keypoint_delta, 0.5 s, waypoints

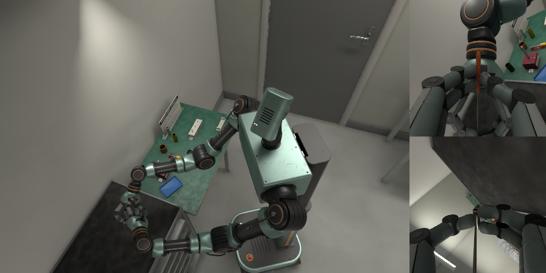R -521 1220 408, -34 48 -81, 70 71 13, 2, tips 0 -11 130, 12 8 131, -12 8 131. L -455 1136 465, -38 22 90, 69 71 12, 0, tips 0 10 146, 12 -8 147, -12 -7 146. Base. Camera 1533, -10 81 57, 99 12 0

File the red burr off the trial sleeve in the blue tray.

R500500500504504501498497500t500507496i500493496m500495498 L503500497503504501497497500t500485493i500511495m500511495 B500500500
